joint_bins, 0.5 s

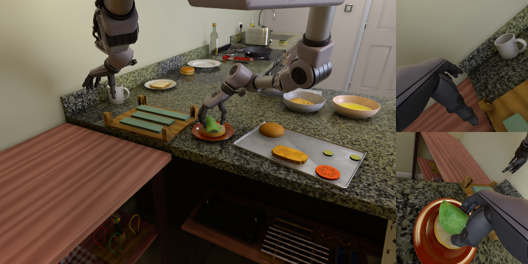R joints 4 15 68 -125 66 92, 420 -198 48, 0 1 -100, 38 92 1, 59, tips 15 10 124, 24 84 125, 5 84 125, -14 84 122, -36 84 110. L joints 50 -8 29 133 44 -125, 734 152 163, 18 14 -97, -87 -45 -22, 96, tips 15 12 123, 26 -105 124, 5 -106 125, -16 -106 122, -40 -102 103. Torso joints 743. Base. Camera -383 378 530, 75 -47 -47, -53 -85 -1

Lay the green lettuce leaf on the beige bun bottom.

127 129 132 128 130 131 180 128 125 128 128 131 128 128 131 128 128 131 128 127 131 128 128 128 128 128 128 128 255 128 128 128 128 128 128 128 128 128 128 128 128 128 128 128 128 128 128 128
